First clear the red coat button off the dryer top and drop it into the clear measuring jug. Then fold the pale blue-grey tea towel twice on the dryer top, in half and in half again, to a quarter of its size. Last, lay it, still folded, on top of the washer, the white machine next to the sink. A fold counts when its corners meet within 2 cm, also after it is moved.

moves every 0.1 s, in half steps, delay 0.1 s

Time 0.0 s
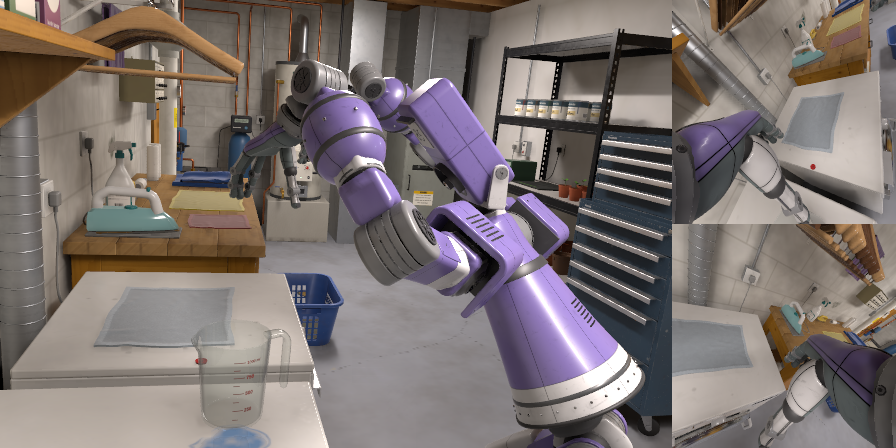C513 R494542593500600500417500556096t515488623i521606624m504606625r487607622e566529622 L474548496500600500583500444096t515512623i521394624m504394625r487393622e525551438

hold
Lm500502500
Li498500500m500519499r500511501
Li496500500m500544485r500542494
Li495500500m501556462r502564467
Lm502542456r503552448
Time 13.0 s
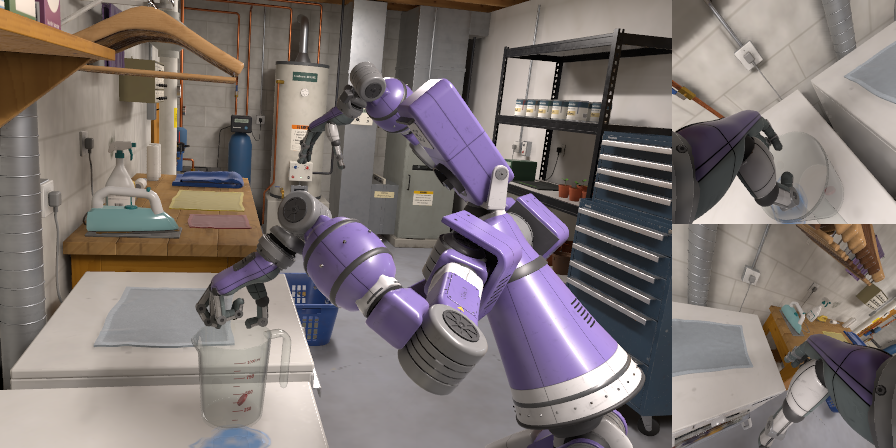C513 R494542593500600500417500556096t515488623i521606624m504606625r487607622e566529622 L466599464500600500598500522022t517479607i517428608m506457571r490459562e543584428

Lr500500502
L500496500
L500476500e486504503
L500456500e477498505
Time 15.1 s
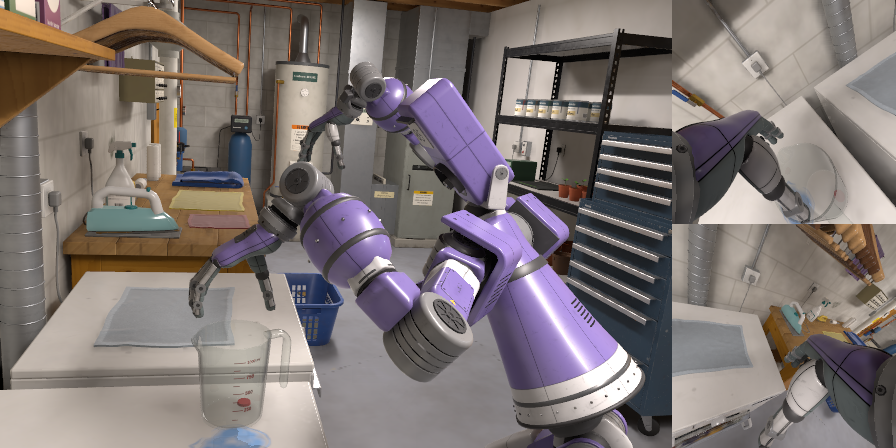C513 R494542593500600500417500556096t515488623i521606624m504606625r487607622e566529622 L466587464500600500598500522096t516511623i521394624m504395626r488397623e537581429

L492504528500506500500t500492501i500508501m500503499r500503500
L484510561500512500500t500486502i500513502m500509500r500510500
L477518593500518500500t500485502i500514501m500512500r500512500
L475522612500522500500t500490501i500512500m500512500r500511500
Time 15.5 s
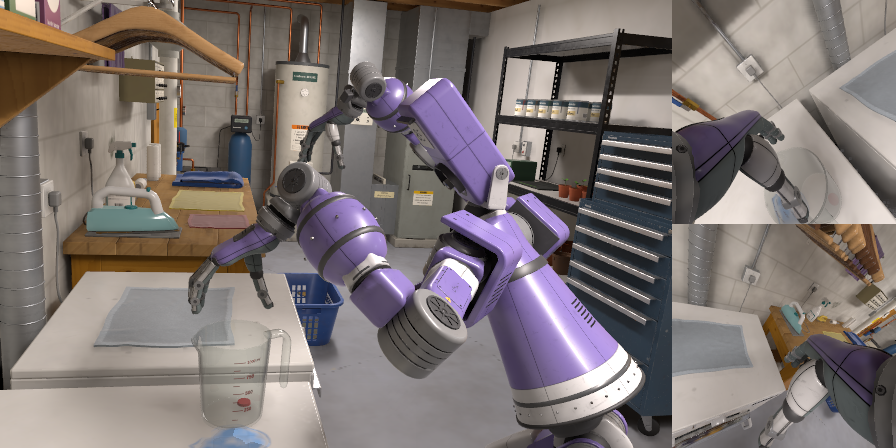C513 R494542593500600500417500556096t515488623i521606624m504606625r487607622e566529622 L464588470500600500598500518092t515507624i521402625m504398625r488397622e534579430

L475522620500524500500i500510500m500512500r500512500
L473522622500524500500i500510500m500512500r500512500
L473522620500524500500t500499498i500511500m500512500r500512500
L472522619502524502500t500493499i500510500m500512500r500512500
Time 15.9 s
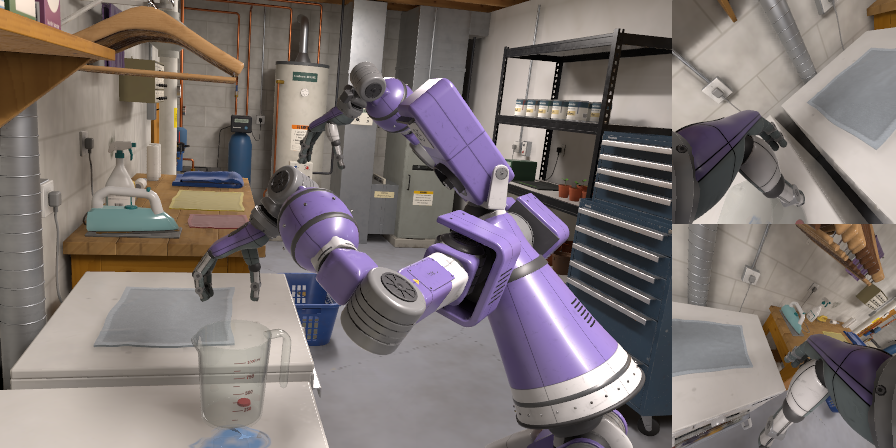C513 R494542593500600500417500556096t515488623i521606624m504606625r487607622e566529622 L459593495500600499600500501066t515496625i521416626m504413625r488413622e520574437

L472522619502524502500t500491500i500505500m500505500r500505500
L473524622500524500500t500490500i500503500m500505500r500505500
L471524623500524500500t499500500m500501500
Re502500500 L471524623502524502500t500492499i500506499m500504499e439488579
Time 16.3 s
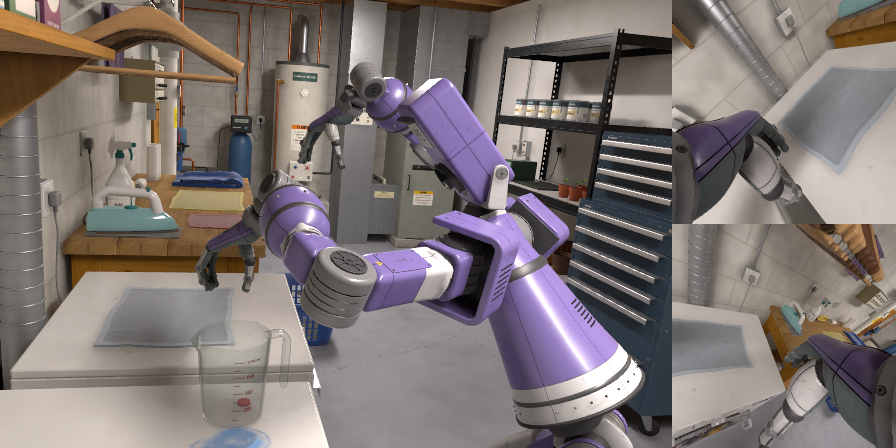C513 R494542593500600500417500556096t515488623i521606624m504606625r487607622e566529622 L453598521500600499599499483048t515488625i521425626m504423625r488423622e504571450

L472522619502524502500t500499500i500500499m500501500
L472520617500524502500t500495500i500499500
L472528617500522502500t500492499i500502500m500502500
L474538614502520502500t501481497i500509499m500505499
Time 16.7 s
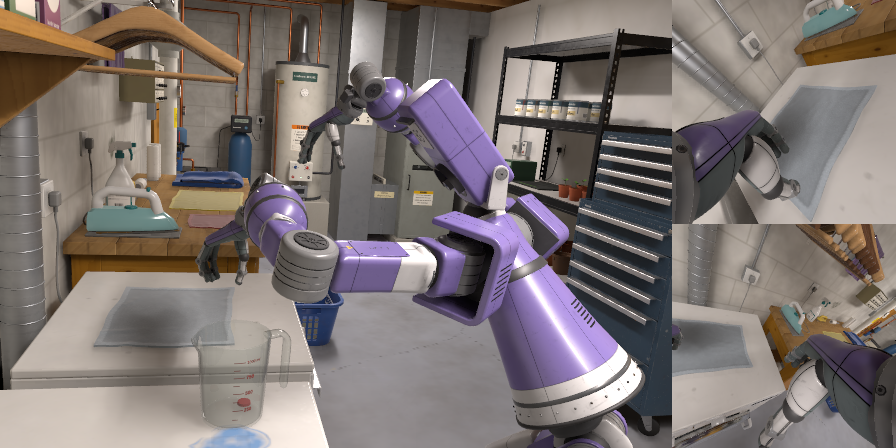C513 R494542593500600500417500556096t515488623i521606624m504606625r487607622e566529622 L447603547501600499594499466043t515484625i521427625m504426625r488425622e492570468

L478560597502514502500t500497500i500501500m500501500e472516578
L482578578500508502500t500504501i500495501m500498501e481522563
L486578556i500493501m500497501e488526548
L489558535m500498500e493522532
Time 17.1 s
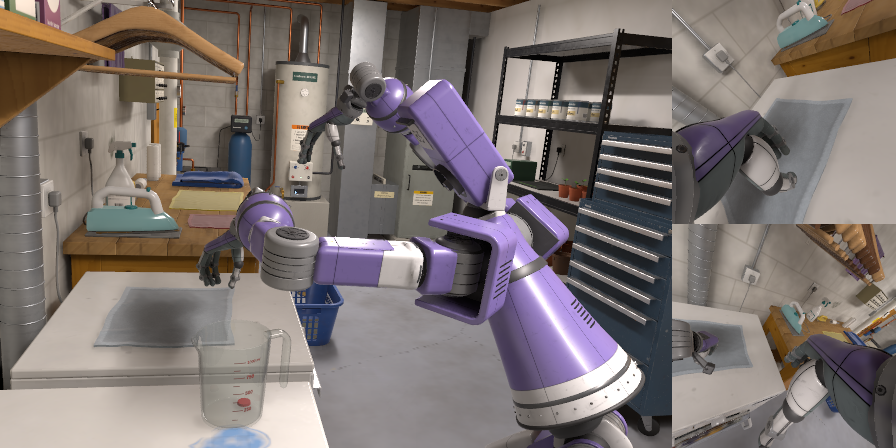C513 R494542593500600500417500556096t515488623i521606624m504606625r487607622e566529622 L442615568500600499590499456032t515476624i521429625m504428625r488425622e485573485

L493534516t500502500
hold
L500500498
hold
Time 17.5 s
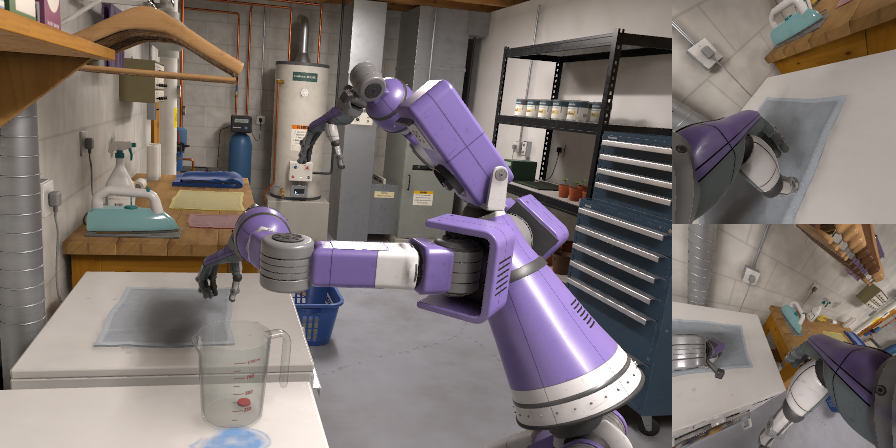C513 R494542593500600500417500556096t515488623i521606624m504606625r487607622e566529622 L440623573500600500589500455039t515480624i521426626m504426625r488425622e484576490

L500502498
L493516497
L489532498
L492534500
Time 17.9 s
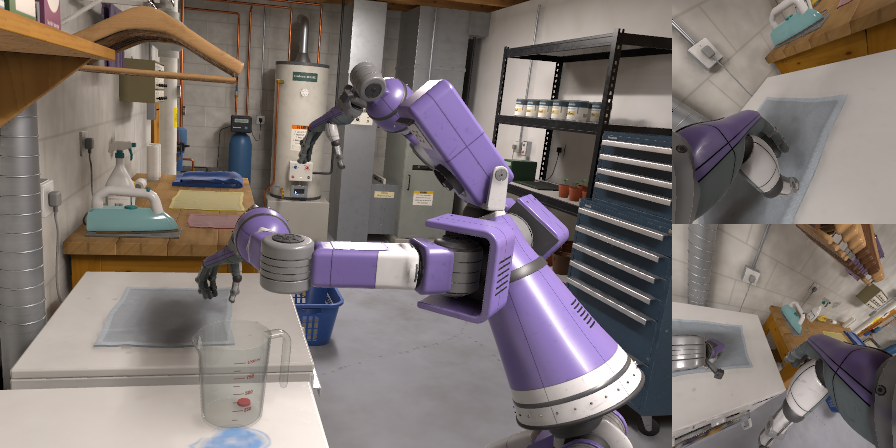C513 R494542593500600500417500556096t515488623i521606624m504606625r487607622e566529622 L440625573500600500590500456040t515480624i521426626m504426625r488425622e484577489

L496530499
L500524500
L500520500
L500512500
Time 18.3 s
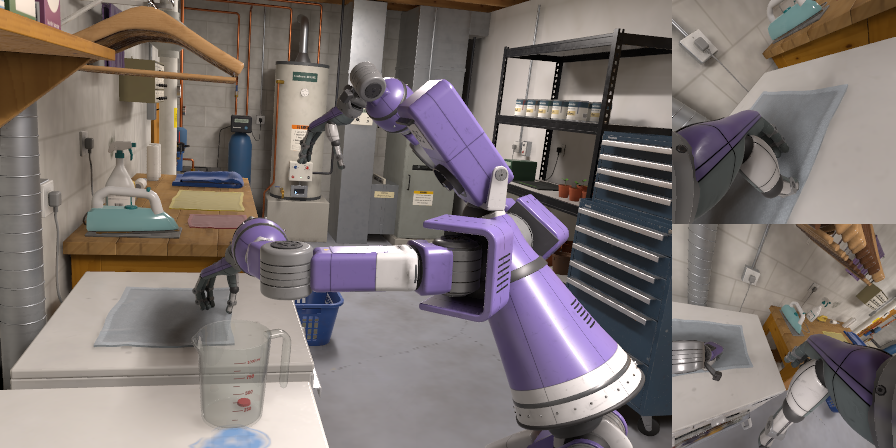C513 R494542593500600500417500556096t515488623i521606624m504606625r487607622e566529622 L439631573500600500590500456040t515480624i521426626m504426625r488425622e484580490

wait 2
Lt500497500i500503500m500502500r500503500
Lt500495500i500505500m500504500r500505500
Lt500495500i500506500m500504500r500505500
Lt500495500i500506500m500504500r500505500
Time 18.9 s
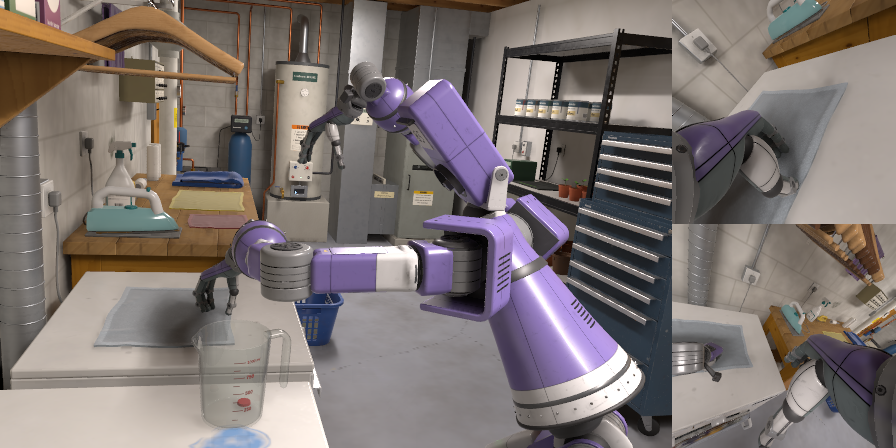C513 R494542593500600500417500556096t515488623i521606624m504606625r487607622e566529622 L439632573499600500590501456036t515479624i521428626m504427625r488427622e484580490

L500506500500500498500t500496500i500506500m500504500r500505500
Lt500496500i500506500m500504501r500505500
Lt500495500i500506500m500504501r500505500
L502506498t500495500i500507500m500505500r500505500
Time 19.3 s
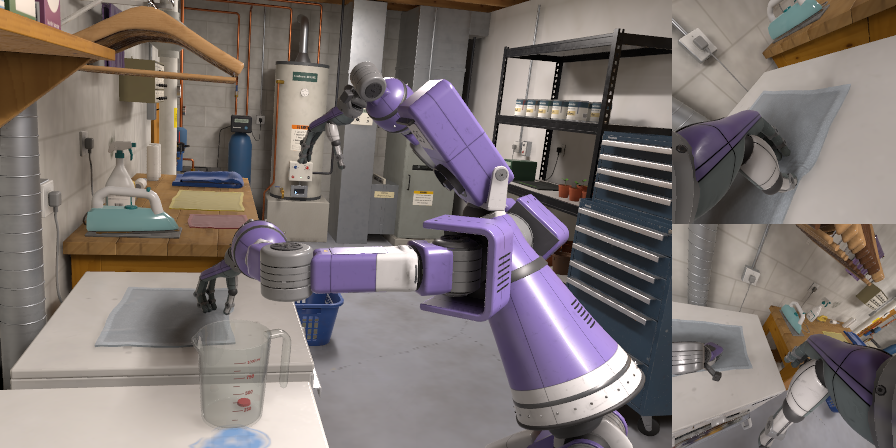C513 R494542593500600500417500556096t515488623i521606624m504606625r487607622e566529622 L439632573500600500590500456026t515474625i521434626m504433625r488434622e484580490

Lt500495500i500507500m500506500r500505500
Lt500495500i500507500m500505500r500505500
Lt500495500i500508499m500505500r500505500
Lt500494500i500508499m500505500r500505500
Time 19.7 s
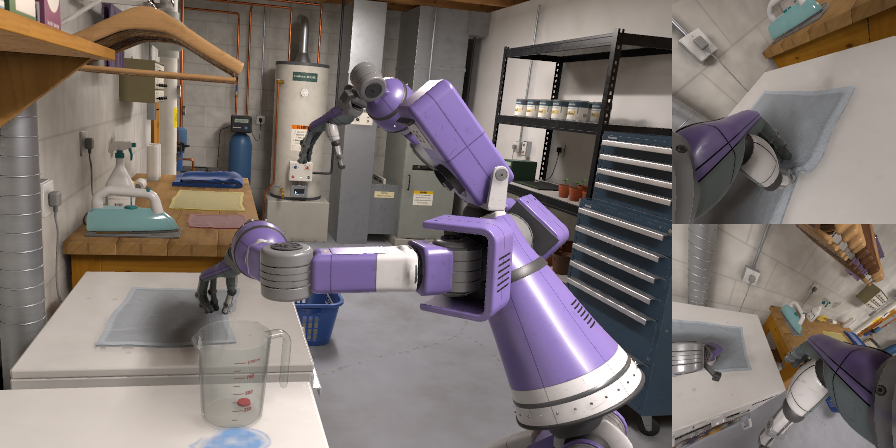C513 R494542593500600500417500556096t515488623i521606624m504606625r487607622e566529622 L439632573500600500590501456015t515469625i521441626m504439626r488440622e484580490

Lt500494500i500508499m500506500r500505500
Lt500493499i500506499r500506500
Lt500492499i500507498m500506499r500506500
Lt500492499m500507499r500506500
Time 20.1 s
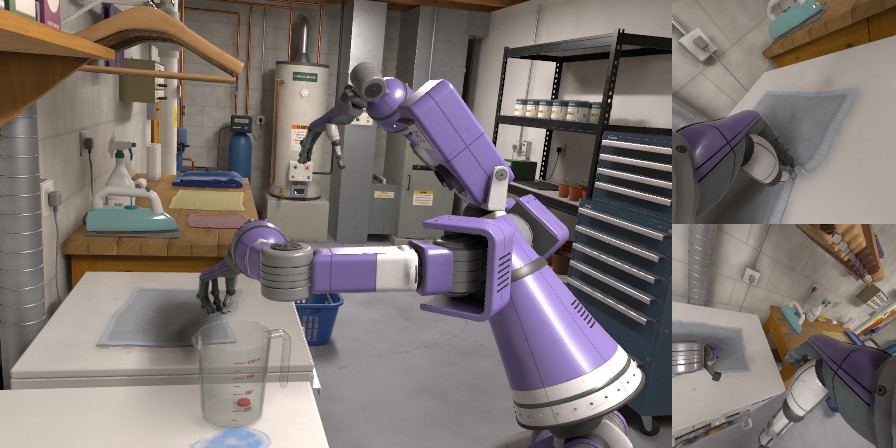C513 R494542593500600500417500556096t515488623i521606624m504606625r487607622e566529622 L439632573500600500590500456005t515466625i521448626m504443626r488446622e484580490

Lt500497499i500504499r500505500
Lt501483494i499507498m500506497
Lt503468486i498514494m501510495
Lt505459478i497520489m501512493
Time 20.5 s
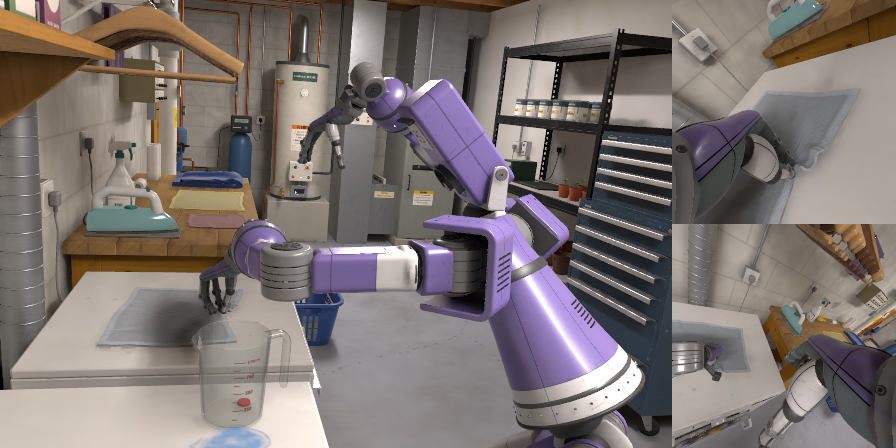C513 R494542593500600500417500556096t515488623i521606624m504606625r487607622e566529622 L439632573500600500590500456000t516463625i521453625m504447626r488452622e484580490

hold
Lt507466480i497522488m501508496
hold
hold
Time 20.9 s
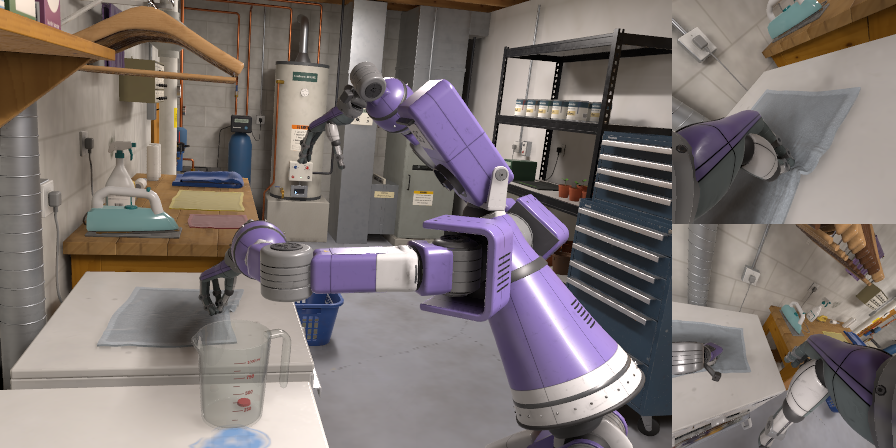C513 R494542593500600500417500556096t515488623i521606624m504606625r487607622e566529622 L439632573500600500590500456000t513454622i522452625m504451624r488453622e484580490

Li497522488
L500504500
hold
L502504500
L513504495500502500500
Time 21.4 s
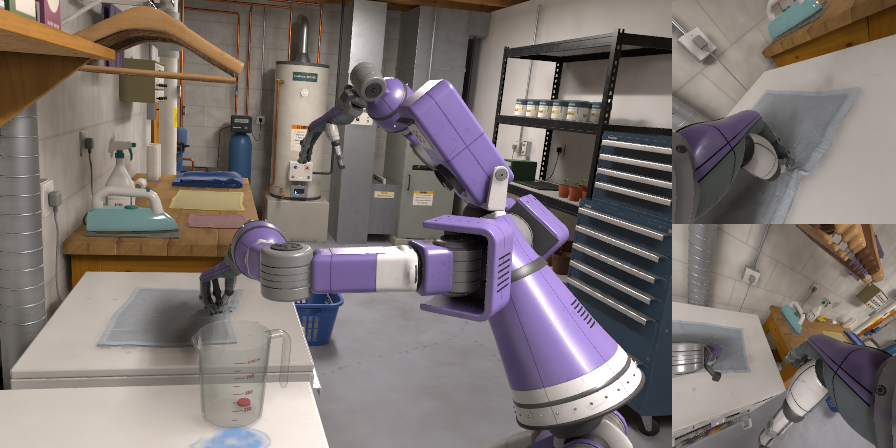C513 R494542593500600500417500556096t515488623i521606624m504606625r487607622e566529622 L439632573500600500590500456000t514454623i521452625m506450624r488453622e484580490

L527506490500504500500
L538506486500508500500
L541506483500510498500e507492468
L543506480498512498500e508494470
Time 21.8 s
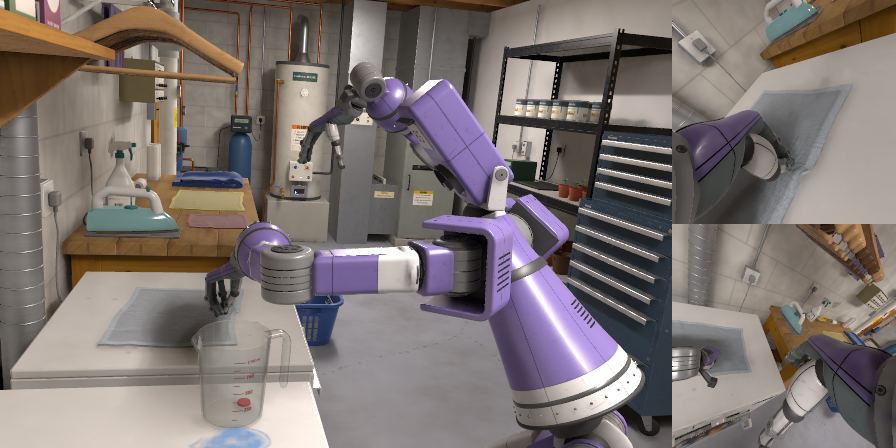C513 R494542593500600500417500556096t515488623i521606624m504606625r487607622e566529622 L443632571499600501588501453000t514454623i522451625m506450624r488453622e485581486

L545506482498512498500e509500467
L544506484500512498500e508500472
L537506484500510498500
L522504489
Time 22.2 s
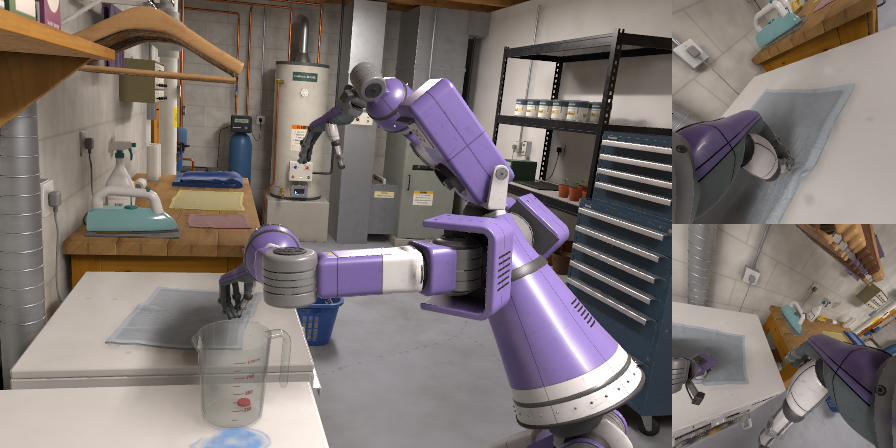C513 R494542593500600500417500556096t515488623i521606624m504606625r487607622e566529622 L452632568499600500584501446000t514454623i522451625m506450624r488453622e487579480

L509506496
hold
hold
R489526504500494500500t500502501i500498501m500497500r500497500 L502478489t506469482
